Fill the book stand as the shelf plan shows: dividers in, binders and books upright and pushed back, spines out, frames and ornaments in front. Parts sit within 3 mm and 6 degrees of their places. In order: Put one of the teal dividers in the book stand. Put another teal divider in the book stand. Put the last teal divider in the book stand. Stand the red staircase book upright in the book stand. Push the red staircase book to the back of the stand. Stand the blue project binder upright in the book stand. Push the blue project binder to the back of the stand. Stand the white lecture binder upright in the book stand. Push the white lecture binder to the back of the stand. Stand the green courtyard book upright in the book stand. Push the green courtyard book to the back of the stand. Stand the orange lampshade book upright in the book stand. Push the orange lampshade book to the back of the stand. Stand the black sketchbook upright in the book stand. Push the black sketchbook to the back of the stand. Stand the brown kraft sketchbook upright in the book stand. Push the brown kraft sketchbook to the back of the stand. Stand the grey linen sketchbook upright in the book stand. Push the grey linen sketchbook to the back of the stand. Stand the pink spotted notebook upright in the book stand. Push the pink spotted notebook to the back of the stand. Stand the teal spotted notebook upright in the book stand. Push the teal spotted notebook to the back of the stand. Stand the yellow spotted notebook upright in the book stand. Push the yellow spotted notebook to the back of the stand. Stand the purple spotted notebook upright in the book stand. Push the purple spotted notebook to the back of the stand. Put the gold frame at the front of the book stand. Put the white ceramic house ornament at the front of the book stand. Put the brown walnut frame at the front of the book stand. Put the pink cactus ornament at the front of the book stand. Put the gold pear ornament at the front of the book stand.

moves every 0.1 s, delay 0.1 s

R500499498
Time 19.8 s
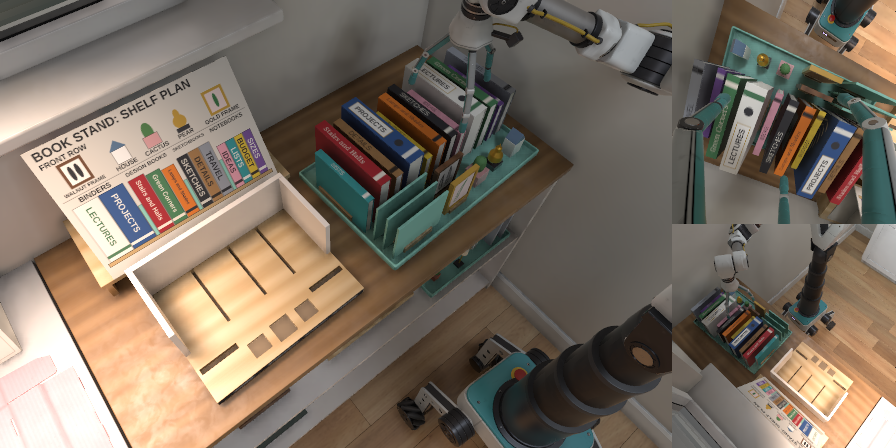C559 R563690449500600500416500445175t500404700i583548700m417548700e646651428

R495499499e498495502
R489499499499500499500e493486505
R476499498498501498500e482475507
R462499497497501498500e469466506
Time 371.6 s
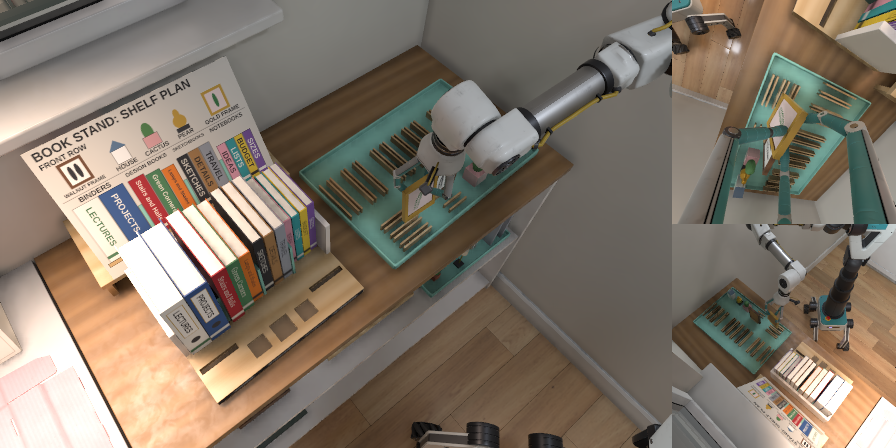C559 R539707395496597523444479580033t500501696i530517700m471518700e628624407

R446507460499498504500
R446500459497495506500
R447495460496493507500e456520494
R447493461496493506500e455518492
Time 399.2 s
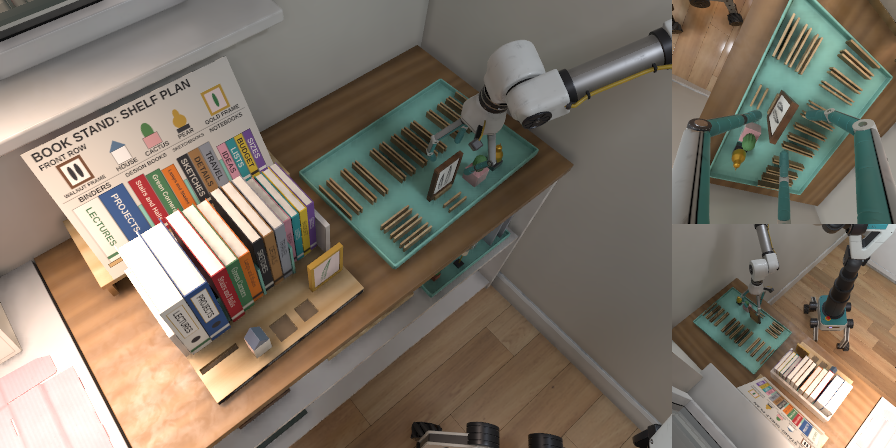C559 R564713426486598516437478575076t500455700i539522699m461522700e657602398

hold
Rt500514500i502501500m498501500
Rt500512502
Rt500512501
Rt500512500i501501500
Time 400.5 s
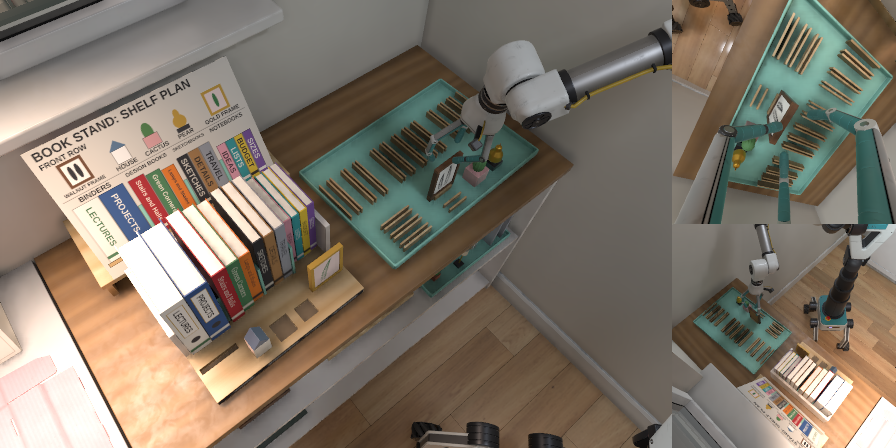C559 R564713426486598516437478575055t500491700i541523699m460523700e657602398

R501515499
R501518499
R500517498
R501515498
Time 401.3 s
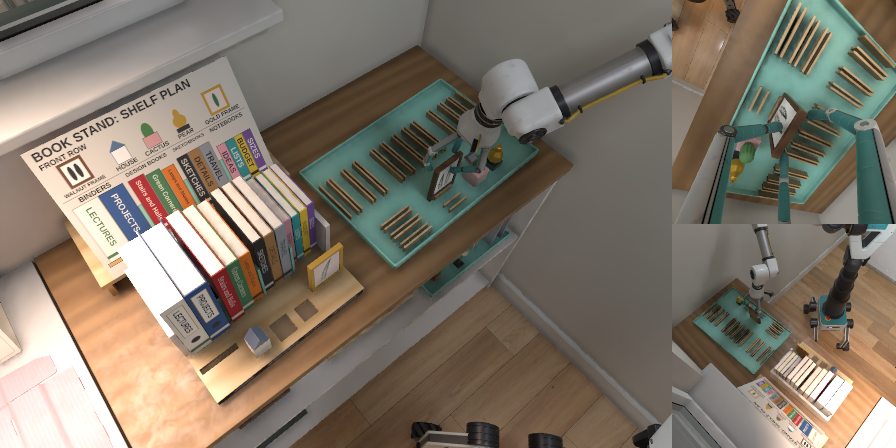C559 R564722426486597517437478575055t500491700i541523699m460523700e654604399

hold
Rt500510496i493496500m507496500
hold
Rt500509497i493496500m507496500
Rt500507498i494497500m506496500
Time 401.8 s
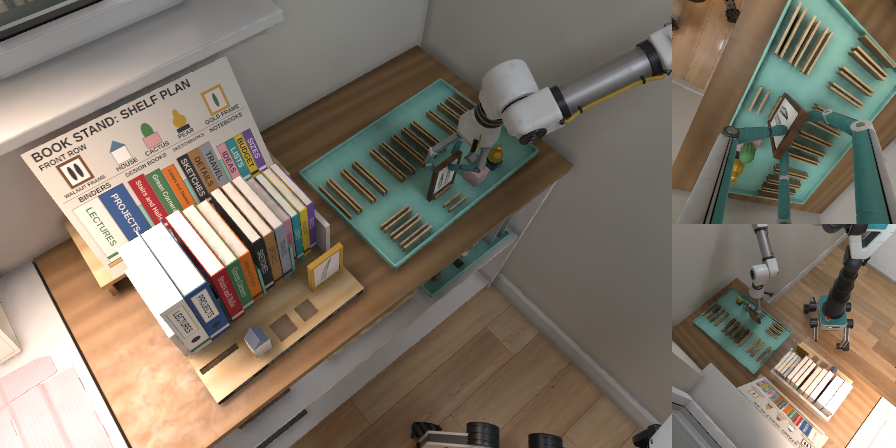C559 R565722426486597517437478574041t500500696i535520699m466520700e654604399

R500498499t500508497i494496500m507495499
Rt500509496i495495500m507494499
Rt500509496i495493500m507492499
Rt500509496i495491499m506491499
Ri494489498m505489498
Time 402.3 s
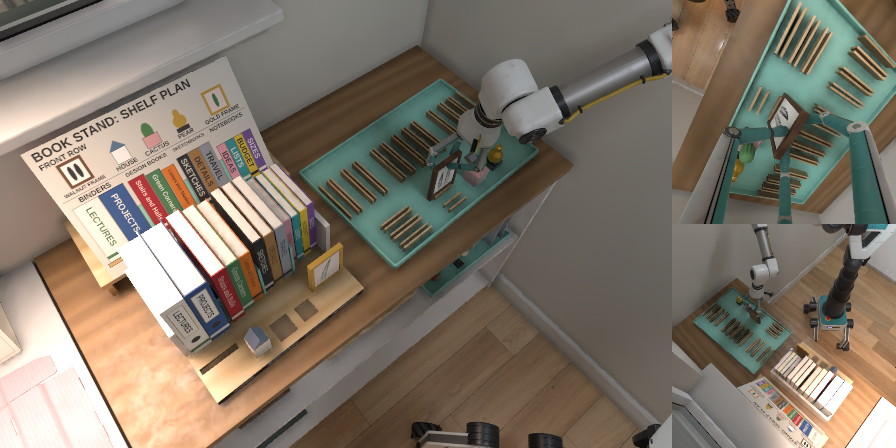C559 R564722426486597517437478574036t500502696i531519700m470519700e654605399

Ri495489498
hold
hold
R501492499
R501484499
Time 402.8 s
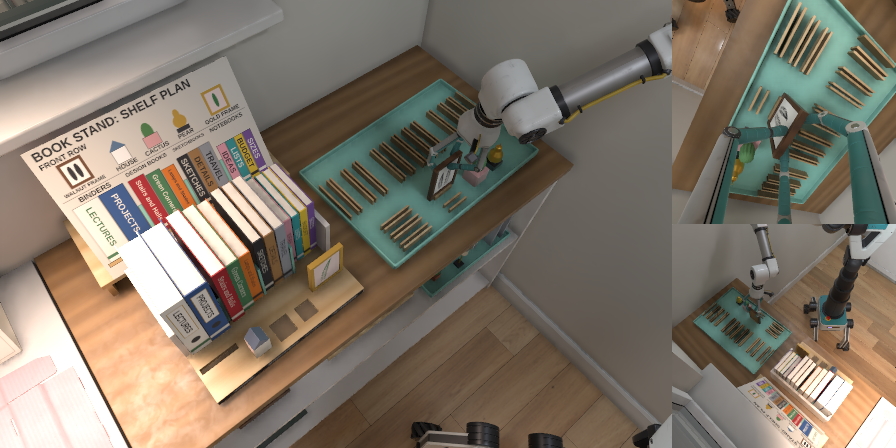C559 R564722426486597517437478574034t500501696i530518700m471518700e654605399

R501470498
R500457497
R497446495e515491491
R491441492499500500500e511496494
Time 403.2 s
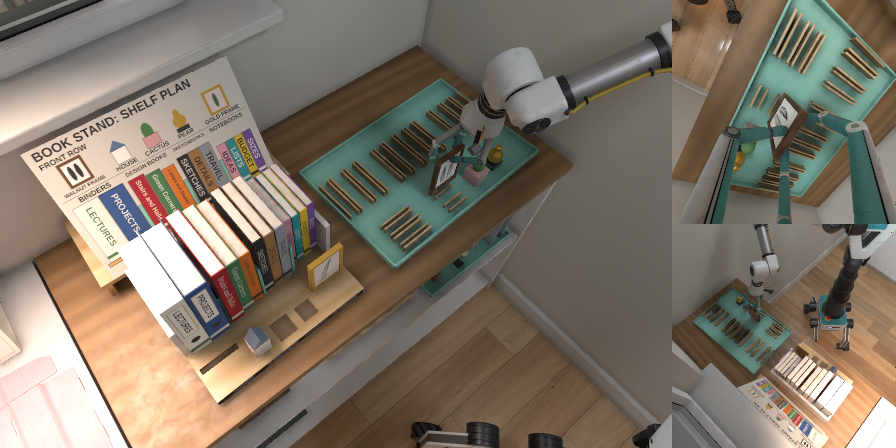C559 R564711426486597517437477574034t500501696i530517700m471518700e658601397

R478448482498499501500
R465457473498499502500
R456469464498499502500
R451477460498499502500
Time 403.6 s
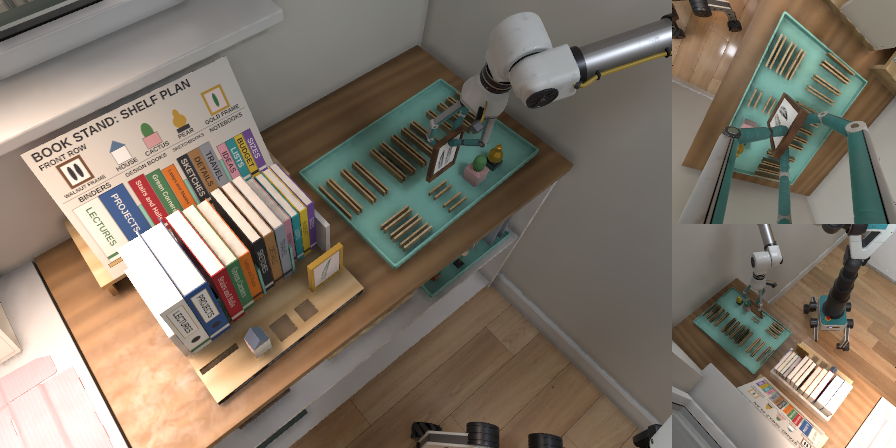C559 R556694419484597516437478574033t500501696i530517700m471518700e656603398

R450482459498499502500
R449486458498499502500
R450488457498499502500
R450490456498500502500
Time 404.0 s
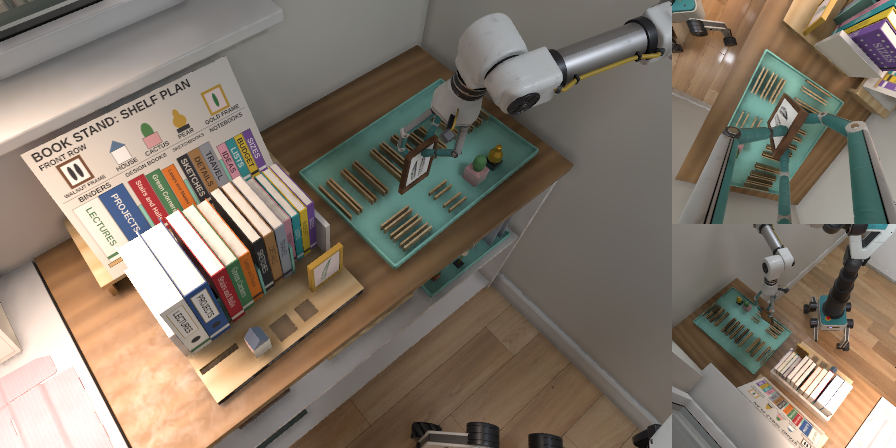C559 R541689407482597513437478574033t500501696i530517700m471518700e645610403

R450490455498500503500
R451491454
R451492454498499503500
R451493454
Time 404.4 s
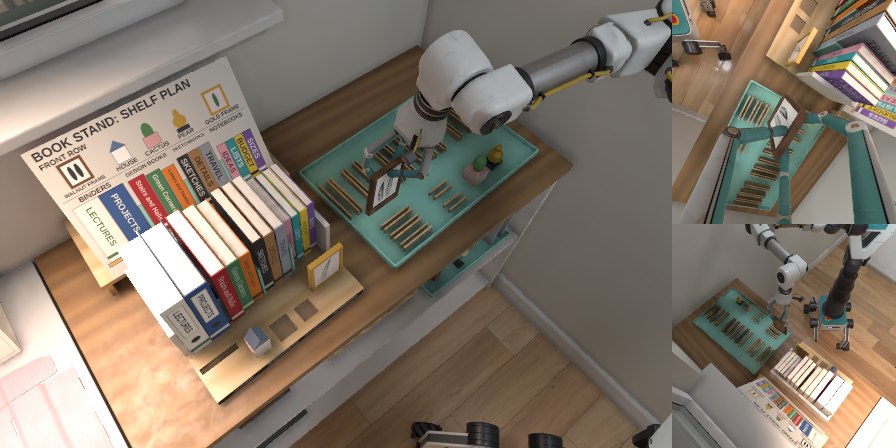C559 R523686392480597511437478574033t500501696i530517700m471518700e626622407

R451494454499499502500e437529494
R451494453499500502500
R452494452499500502500
R453495452499500502500
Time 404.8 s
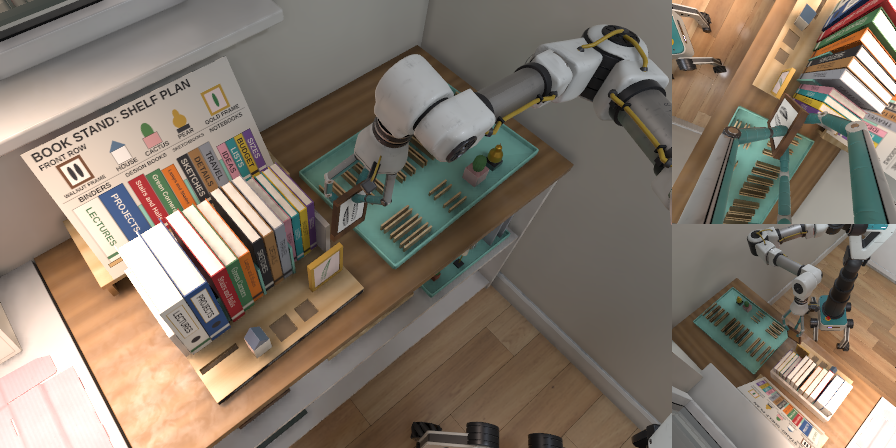C559 R503684374477597509437478575033t500501696i530517700m471518700e598636404

R453496452499500502500
R453497452
R453498452
R453499452500500502500e446508470
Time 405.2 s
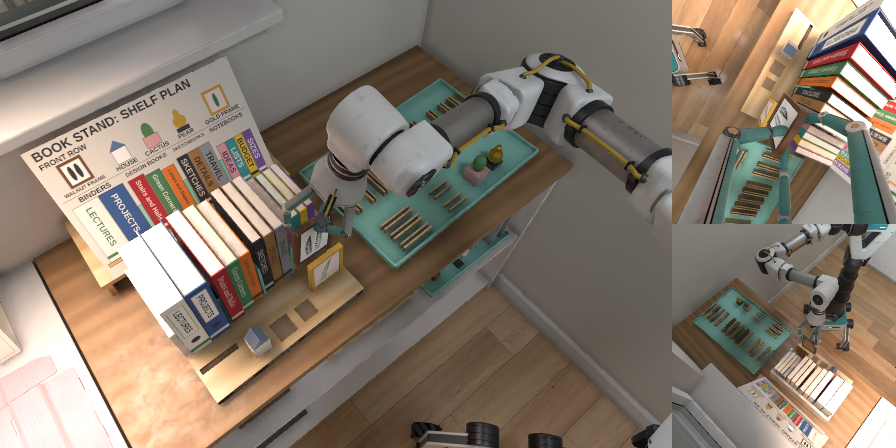C559 R489683360476597508437478575033t500501696i530517700m471518700e581641398

R452500452
R452501453
R453503453500500501500
R453505453
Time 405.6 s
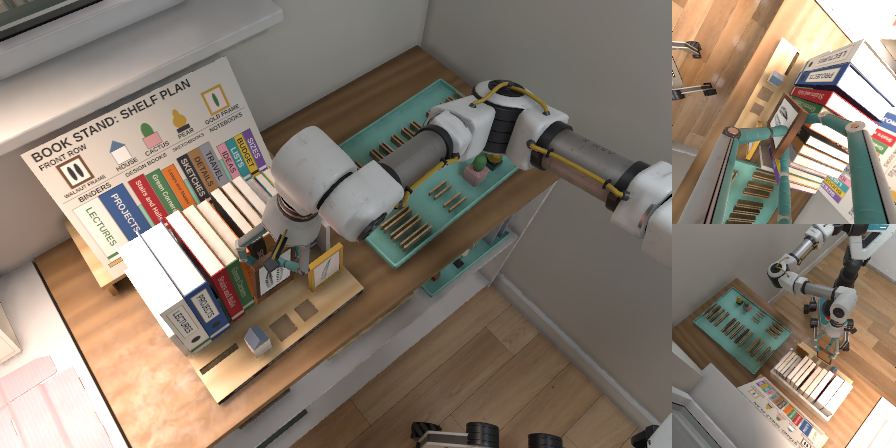C559 R472684344475597507437478575033t500501696i530517700m471518700e562644386

R453508453501501500500
R452513455501501499500
R454522459503501498500e460499449
R457531465504501497500e465500449
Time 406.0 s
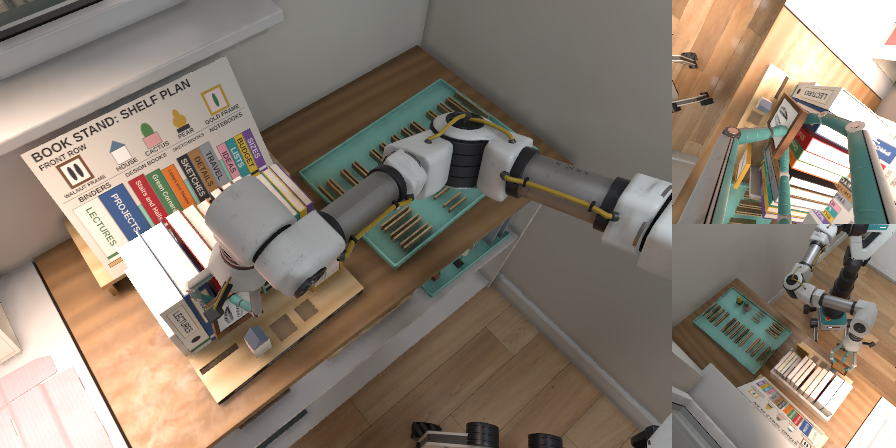C559 R455687328477597508438479575033t500501696i530517700m471518700e545644370

R467543477505501496500e474505455
R477551489505502495500e482510462
R488549499504502496500
R496542504503501497500
